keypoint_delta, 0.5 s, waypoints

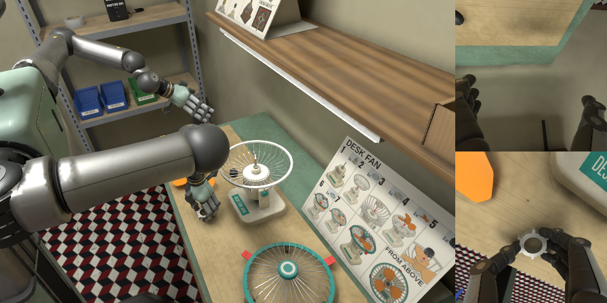R -163 814 730, -1 100 1, 84 1 -54, 39, tips 0 -25 143, 23 21 145, 0 31 147, -23 23 145. L -160 595 1092, 67 64 38, -40 -13 91, 126, tips 0 92 134, 23 -91 135, 0 -90 136, -23 -90 136. Base. Camera 850, -6 61 79, 100 10 0

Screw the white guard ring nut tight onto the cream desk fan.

R470420480512500492488500508t500519493i500492498m500478494r500497500 L499500500t500500500i500500500m500500500r500499500 B500501500
